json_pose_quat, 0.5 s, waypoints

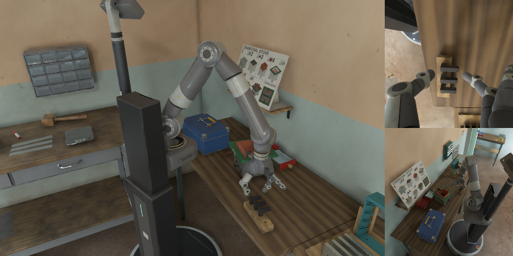R 200 -413 106, -5 3 -100, 91 -41 -6, 65, tips 0 -45 176, 30 124 157, 0 43 178, -30 123 159. Base. Camera -662 -985 931, 59 67 -45, 73 -68 -5
{"arm": {"position": [0.200, -0.413, 0.106], "rotation": [0.026, -0.841, -0.540, 0.015], "gripper": 0.065, "thumb": [0.000, -0.045, 0.176], "index": [0.030, 0.124, 0.157], "middle": [0.000, 0.043, 0.178], "ring": [-0.030, 0.123, 0.159]}, "base": [0.000, 0.000, 0.000]}

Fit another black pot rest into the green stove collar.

{"arm": {"position": [0.201, -0.414, 0.084], "rotation": [0.034, -0.840, -0.541, -0.007], "gripper": 0.064, "thumb": [0.000, -0.043, 0.176], "middle": [0.000, 0.041, 0.178], "ring": [-0.030, 0.125, 0.156]}}
